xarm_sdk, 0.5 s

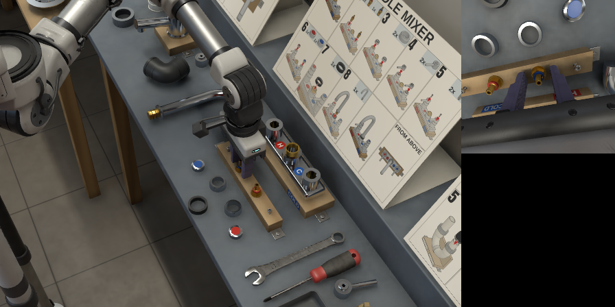R 615 -147 41, -1 1 -100, -1 100 1, 36. Base. Camera 214 -896 1108, 29 57 -77, 90 -45 0
arm.set_servo_cartesian([615.0, -146.6, 41.3, 179.7, -0.3, -179.7])
arm.set_gripper_position(279)
base.move(0.0, 0.0, 0.0)

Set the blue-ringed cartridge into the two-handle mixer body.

arm.set_servo_cartesian([614.9, -146.6, 41.5, 179.7, -0.3, -179.7])
arm.set_gripper_position(1)
base.move(-0.3, 0.1, 0.0)
